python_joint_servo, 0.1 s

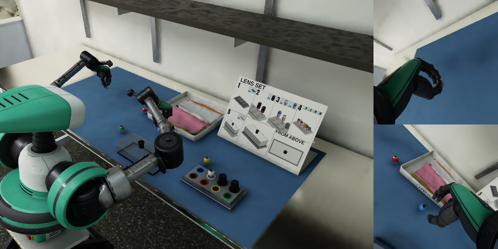R joints 106 16 -86 81 -117 74 -121, 613 48 95, 4 2 -100, 99 17 4, 45, tips 15 17 124, 24 77 126, 6 77 125, -10 40 66, -22 40 59. L joints 89 56 -52 63 51 -77 28, 655 513 119, 4 3 -100, -88 -47 -5, 17, tips 14 -30 124, 23 -60 125, 6 -62 126, -10 -43 56, -22 -42 51. Torso joints 207. Base. Camera -241 -873 906, 62 55 -55, 66 -75 0
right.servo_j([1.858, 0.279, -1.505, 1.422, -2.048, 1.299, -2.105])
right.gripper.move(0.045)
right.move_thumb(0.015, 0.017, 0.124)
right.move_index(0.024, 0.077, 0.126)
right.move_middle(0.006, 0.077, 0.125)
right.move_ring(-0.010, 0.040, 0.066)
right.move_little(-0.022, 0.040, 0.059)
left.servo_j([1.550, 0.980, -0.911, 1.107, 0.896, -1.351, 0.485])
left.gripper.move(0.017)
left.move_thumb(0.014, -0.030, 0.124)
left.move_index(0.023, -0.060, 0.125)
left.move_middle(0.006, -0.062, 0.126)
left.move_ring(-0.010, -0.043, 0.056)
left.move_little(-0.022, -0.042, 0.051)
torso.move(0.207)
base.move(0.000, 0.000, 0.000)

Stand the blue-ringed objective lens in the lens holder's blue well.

right.servo_j([1.847, 0.257, -1.514, 1.405, -2.063, 1.282, -2.095])
left.gripper.move(0.002)
left.move_thumb(0.015, -0.041, 0.121)
left.move_index(0.022, -0.054, 0.123)
left.move_middle(0.006, -0.057, 0.124)
left.move_ring(-0.010, -0.043, 0.055)
left.move_little(-0.021, -0.041, 0.051)
